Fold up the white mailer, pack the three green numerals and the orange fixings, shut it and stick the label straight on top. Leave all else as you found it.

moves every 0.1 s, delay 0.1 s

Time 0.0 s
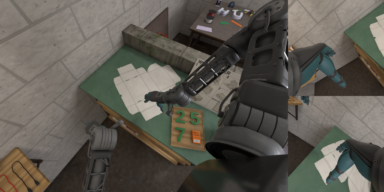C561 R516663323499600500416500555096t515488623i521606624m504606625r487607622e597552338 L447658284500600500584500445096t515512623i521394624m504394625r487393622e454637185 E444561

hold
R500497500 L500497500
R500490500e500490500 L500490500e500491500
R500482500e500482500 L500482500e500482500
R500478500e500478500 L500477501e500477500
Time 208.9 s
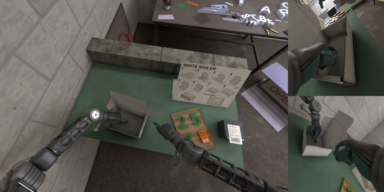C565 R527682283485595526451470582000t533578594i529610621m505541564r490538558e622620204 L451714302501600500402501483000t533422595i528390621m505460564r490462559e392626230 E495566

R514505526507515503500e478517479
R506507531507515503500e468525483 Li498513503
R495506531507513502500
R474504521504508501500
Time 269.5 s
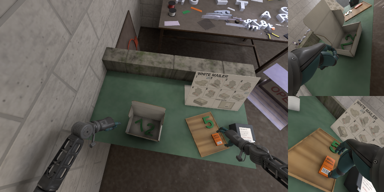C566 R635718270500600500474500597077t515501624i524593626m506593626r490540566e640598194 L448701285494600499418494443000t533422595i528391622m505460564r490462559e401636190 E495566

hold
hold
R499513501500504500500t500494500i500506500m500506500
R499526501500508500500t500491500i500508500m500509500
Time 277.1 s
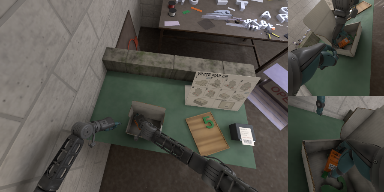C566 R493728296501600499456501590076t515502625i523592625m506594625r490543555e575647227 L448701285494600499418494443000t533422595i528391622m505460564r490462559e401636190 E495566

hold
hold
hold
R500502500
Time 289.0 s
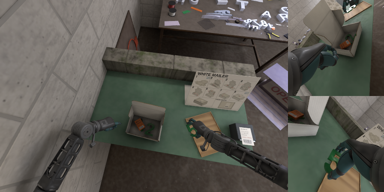C566 R579711280500600500464500593086t514497624i524598625m506599625r490542556e638606208 L448701285494600499418494443000t533422595i528391622m505460564r490462559e401637190 E495566

R448496477500498500500
R449496477500497500500
R450496477
R450496479500498501500
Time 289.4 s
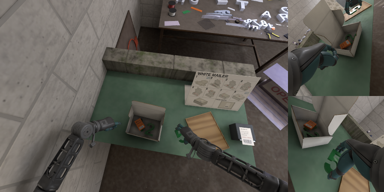C566 R558709271501600500461500592086t514497624i524598625m506599625r490542556e631616202 L448701285494600499418494443000t533422595i528391622m505460564r490462559e401636190 E495566

R449497483500498501500e476527493
R449497492500497500500e472529499
R449498503e467531504
R449499511500498500500e463532509
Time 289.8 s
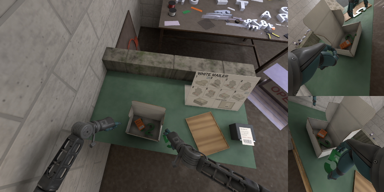C566 R537708266500600500459500591086t514497624i524598625m506599625r490542556e619628200 L448701285494600499418494443000t533422595i528391622m505460564r490462559e401636190 E495566

R450500518500498500500t502516501i499490501r500501499e461531515
R453501522e461528519
R461502526500499500500e465521521
R473504530500499500500
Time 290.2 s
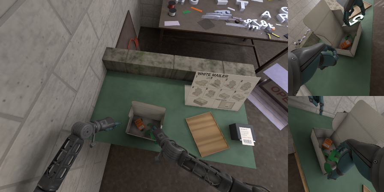C566 R516708273501600500457500590086t515497624i524598625m506598625r490543556e603640208 L448701285494600499418494443000t533422595i528391622m505460564r490462559e401636190 E495566

R487508533
R499514533
R505522526
R505529517
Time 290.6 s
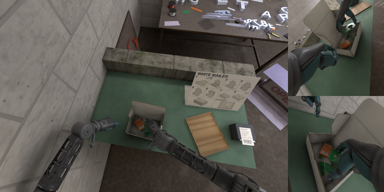C566 R512713286501600500456501590086t515497624i524598625m506598625r490543556e597643216 L448701285494600499418494443000t533422595i528391622m505460564r490462559e401636190 E495566

R503535508
R501538503t500516501
R500531500
R500516499
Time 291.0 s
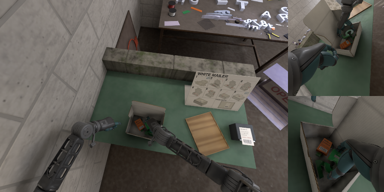C566 R513727289501600499456501590086t515497624i524598625m506598625r490543556e591645217 L448701285494600499418494443000t533422595i528391622m505460564r490462559e401636190 E495566

R501504500
hold
hold
R500501500
R500503500
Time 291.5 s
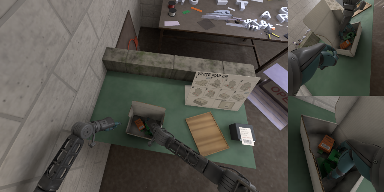C566 R513730289500600500456500590086t515497624i524598625m506598625r490543556e590645217 L448701285494600499418494443000t533422595i528391622m505460564r490462559e401636190 E495566

R500504500
R500504500
R500505500
R500500500
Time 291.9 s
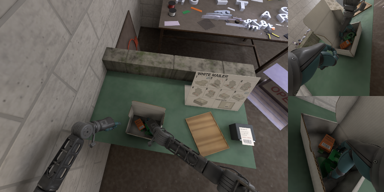C566 R513731289500600500456500590086t515497624i524597625m506598625r490543556e590645217 L448701285494600499418494443000t533422595i528391622m505460564r490462559e401636190 E495566

hold
hold
hold
hold
